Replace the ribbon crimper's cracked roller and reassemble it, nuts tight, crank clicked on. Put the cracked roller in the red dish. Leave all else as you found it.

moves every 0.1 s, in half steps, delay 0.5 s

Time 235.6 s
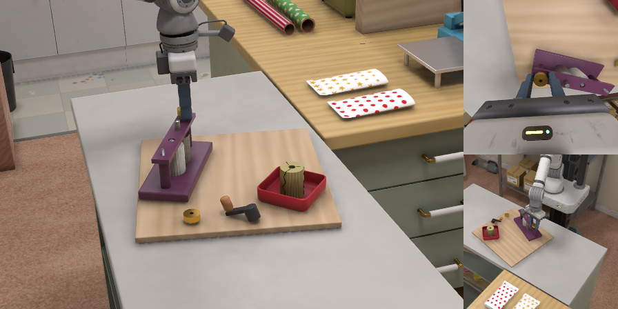C528 R473648582500600500522500403034e402556531

hold
hold
R499500498500508500500
R499500498500546500494
R499500498500588500500
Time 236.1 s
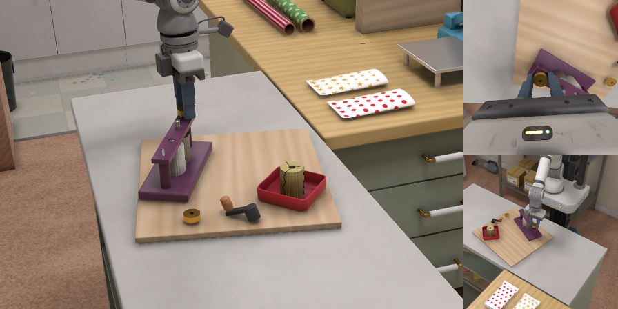C528 R473648582500600500540500408029e402555531

R500500500500606500500
R500500500502610499500
R500500500502610499500
R501500502502610501500
R501500502502610501500
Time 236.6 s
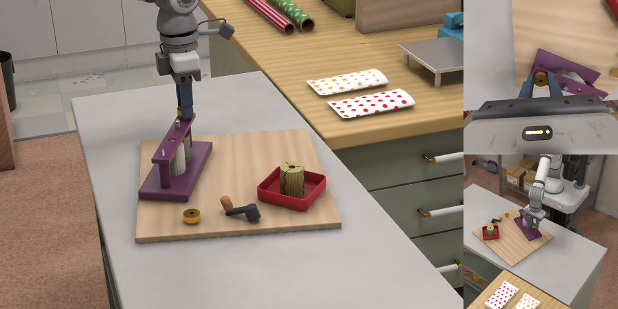C528 R473648582500600500517500402028e402555531

R501500504502610499500
R501500504502610499500
R501500504502610499500
R503500503502610499500
R503500503502610499500
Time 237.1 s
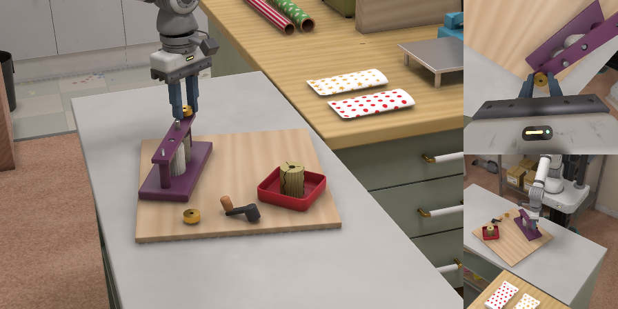C528 R473648582499600500424499435028e402555531

R503500503502610499500
R505500503502610499500
R504500501502610499500
R504500501502610499500
R504500501502610499500
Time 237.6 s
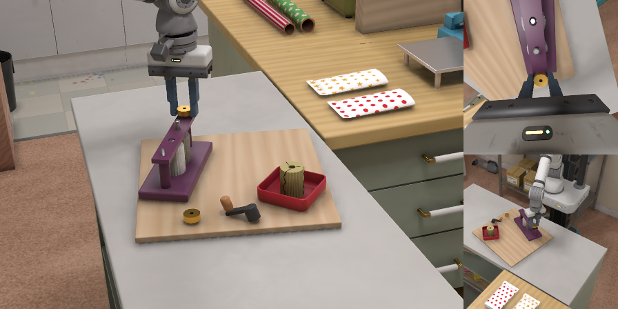C528 R473648582499600499405499532028e402555531

R504500501502610499507
R504500501502610499500
R504500501502610499500
R504500501502610499500
R504500501502610499500
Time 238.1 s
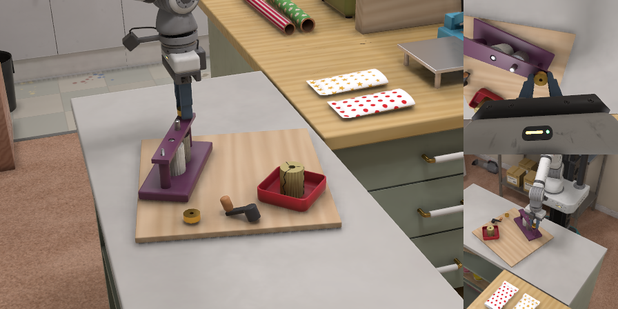C528 R473648582499600500479500598027e402555531

R504500499502610499500
R504500499501610498500
R504500499501612498500
R504500499502610499500
R504500499502610499500
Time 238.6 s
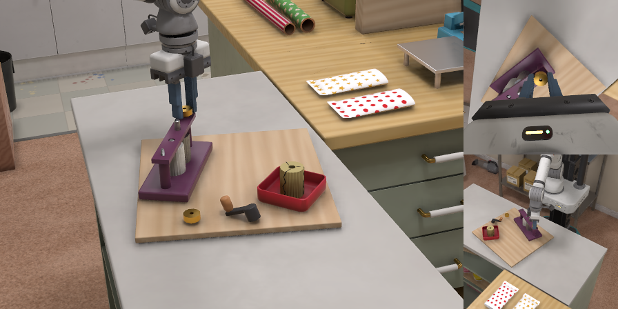C528 R473648582499600499574501568027e402556531

R504500499500604500510
R502500499500564500506
R502500499499522498500
R502500499
R500498500500500500500
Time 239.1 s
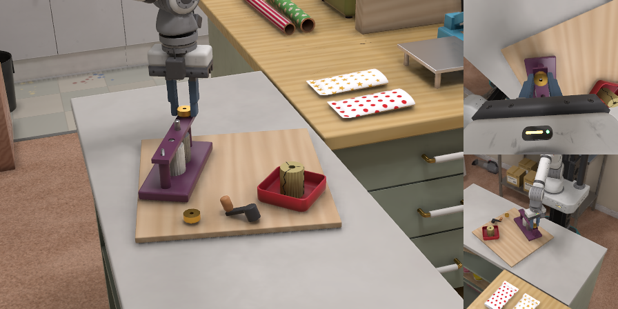C528 R473648582499600500596501471027e402555531

R500500500
R500500500
hold
hold
R500500500500454500500
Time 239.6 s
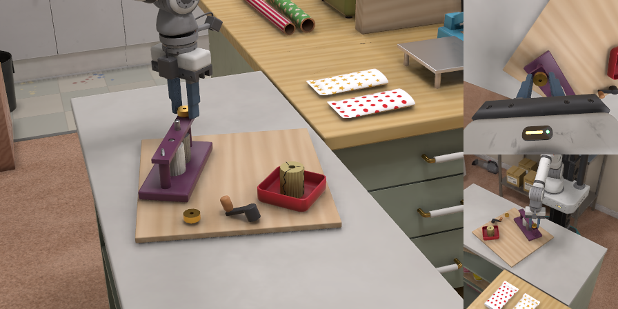C528 R473648582500600500577500436033e402555531

R500500500500410500500
R500500500500394500500
R500500500500392500500
R500498500499392498500
R499498498499394498500
R499500498498394501500
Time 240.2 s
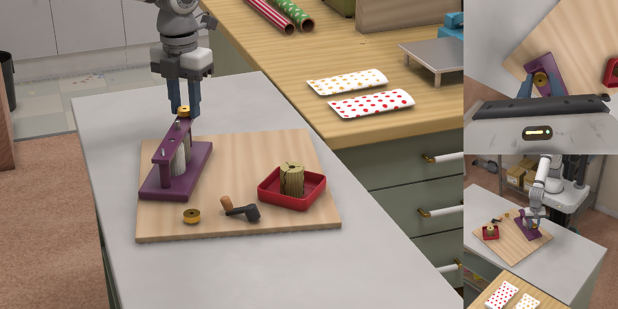C528 R473648582500600500590500456033e402556531

R500500500498392501500
R501500502500392500500
R498498501500392500500
R499500498498392499500
R500500500498392499500
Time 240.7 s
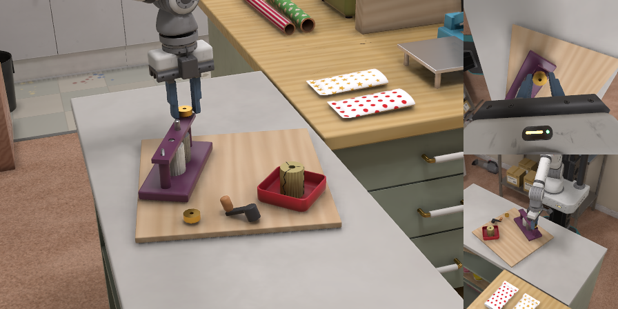C528 R473648582500600500585500552033e402555531

R500500500500392500500
R500500500500394500500
R500500500498394501500
R498498501498392499500
R500500500499392498500
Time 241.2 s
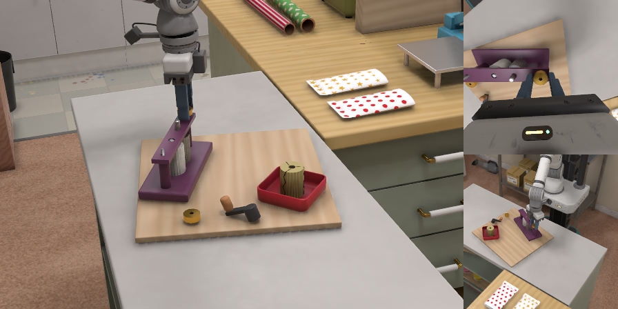C528 R473648582500600500500500600033e402555531

R499500498500392500500
R500500500498392501500
R500500500498392501500
R500498500500394500500
R500498500500394500500
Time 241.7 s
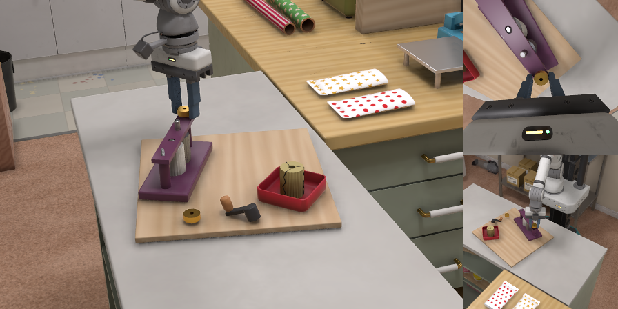C528 R473648582500600500415500553033e402555531

R500500500499392498500
R500500500499392498500
R500500500499392498500
R500500500498392501500
R500500500498392501500
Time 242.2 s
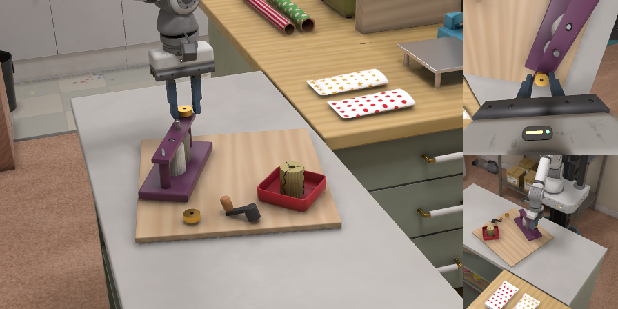C528 R473648582499600500410499456033e402556531

R500500500500400500500
R499498498500438500500
hold
R500500500
R500500500500500500497
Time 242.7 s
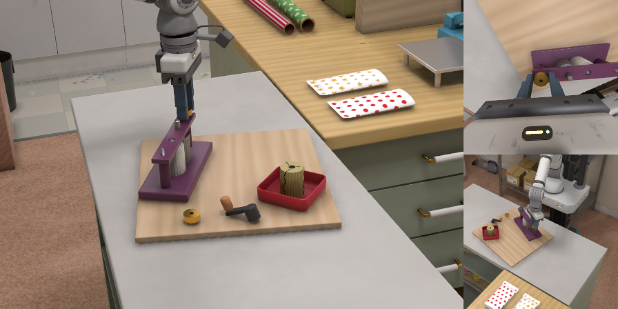C528 R473648582500600500490499400033e402556531

hold
hold
R498500501500500500497
hold
R499500498500500500497
hold
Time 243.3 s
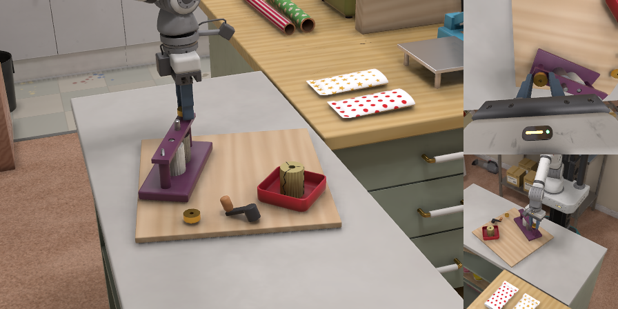C528 R473648582499600500528500404033e402556531

hold
R500500500500508500500
R500500500500546500500
R500500500502584499500
R500500500502602499500
R500500500500606500500
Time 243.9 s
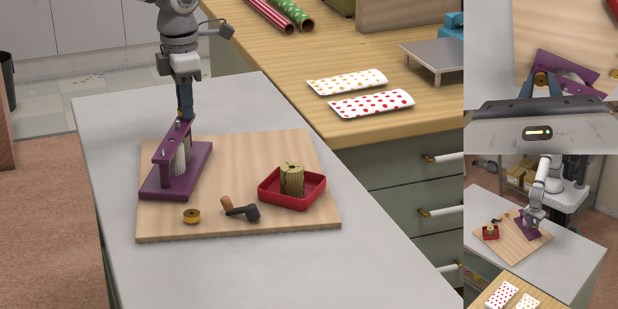C528 R473648582500600500528500404028e402556531

R498500501500606500500
R501500502502606499500
R501500502502608499500
R501500504502608499500
R501500504502606499500
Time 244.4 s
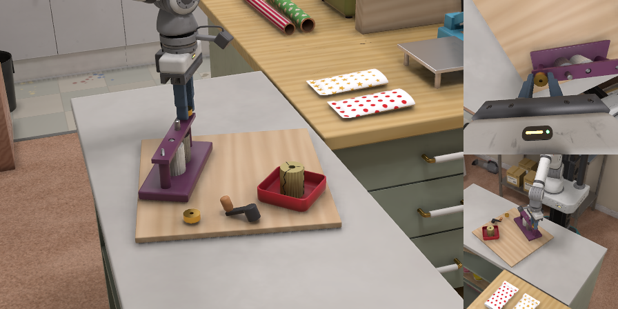C528 R473648582500600500466500406028e402555531

R502500501502606499500
R502500499502606499500
R502500499502606499500
R502500499502606499500
R502500499502608499500
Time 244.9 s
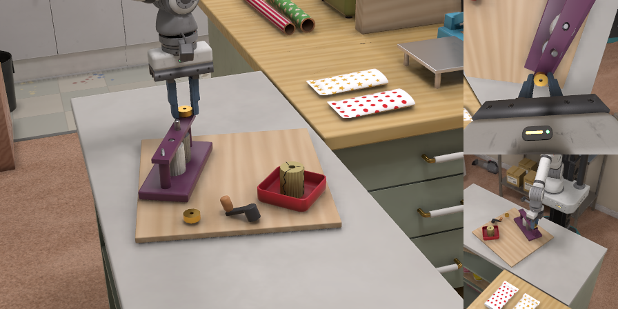C528 R473648582500600500402500478027e402555531

R502500499501608502500
R502500499501606502500
R502500499502606499500
R502500499502606499500
R502500499500608500500
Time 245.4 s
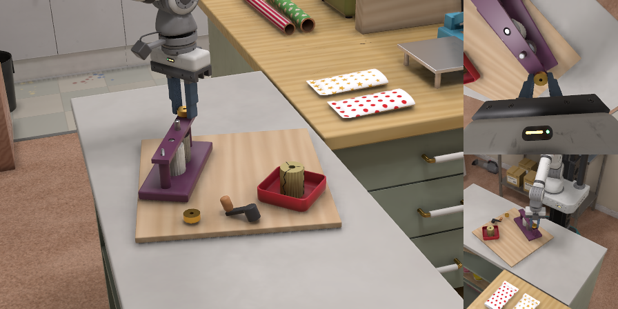C528 R473648582500600500429500571027e402555531

R502500499500608500500
R501500502502608499500
R499500502502600499500
R499500504502562499500
R501498504502522499500
